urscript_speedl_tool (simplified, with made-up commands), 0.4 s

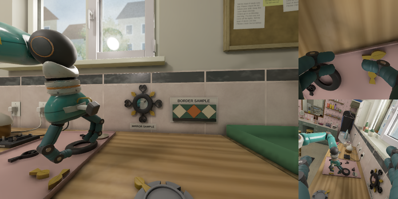R 239 -323 209, -99 7 16, 13 -32 94, 126, tips 0 -75 146, 12 74 147, -12 74 147. L -179 127 271, 4 96 26, -38 26 -89, 41, tips 0 30 130, 12 -29 131, -12 -29 131. Base. Head 6 0. Camera 1040, 0 0 100, 100 0 0

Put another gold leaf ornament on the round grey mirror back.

right: speedl(in_tool([0.000, 0.000, 0.000, 0.00, 0.00, 0.00]), a=5)
right: rq_move(0)
right: set_thumb([0.000, 0.000, 0.000])
right: set_index([0.000, 0.000, 0.000])
right: set_middle([0.000, 0.000, 0.000])
left: speedl(in_tool([-0.114, 0.111, 0.017, -0.31, 0.00, -0.34]), a=5)
left: rq_move(171)
left: set_thumb([0.000, 0.000, 0.000])
left: set_index([0.000, 0.000, 0.000])
left: set_middle([0.000, 0.000, 0.000])
set_base([0.000, 0.000, 0.000])
set_head([0.00, 0.00])
